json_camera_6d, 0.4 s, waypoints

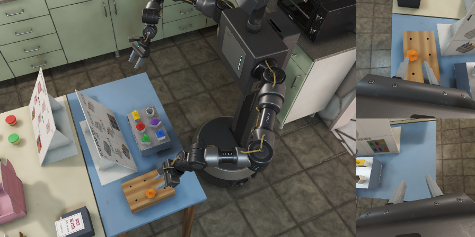R -251 -314 1825, -48 75 45, -59 -66 46, 52. L -88 288 1444, -59 54 60, -17 -81 56, 35. Camera 1501, 2 -58 -82
{"right": {"position": [-0.251, -0.314, 1.825], "rotation": [-0.642, 0.049, -0.765, -0.594, -0.662, 0.456], "gripper": 0.052}, "left": {"position": [-0.088, 0.288, 1.444], "rotation": [-0.788, -0.228, -0.571, -0.174, -0.808, 0.562], "gripper": 0.035}}

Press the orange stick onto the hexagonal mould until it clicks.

{"right": {"position": [-0.251, -0.314, 1.825], "rotation": [-0.642, 0.049, -0.765, -0.594, -0.662, 0.457], "gripper": 0.052}, "left": {"position": [-0.092, 0.304, 1.450], "rotation": [-0.784, -0.226, -0.578, -0.185, -0.804, 0.566], "gripper": 0.035}}
